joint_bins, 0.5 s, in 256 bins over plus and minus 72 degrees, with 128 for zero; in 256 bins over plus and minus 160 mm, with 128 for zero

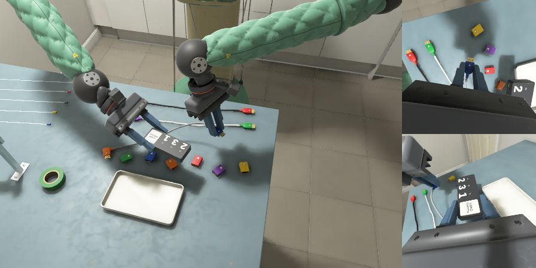R joints 106 32 -128 91 11 16 -96, 913 -6 95, 30 82 -48, 94 -35 0, 49. L joints 93 33 -98 97 74 -93 -58, 847 141 81, 18 29 -94, 84 -54 0, 19. Torso joints 633. Camera 1369 194 724, -61 -11 -79, -16 99 -1

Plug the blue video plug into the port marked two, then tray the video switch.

128 128 128 128 128 128 129 91 129 130 128 132 124 138 96 0 128
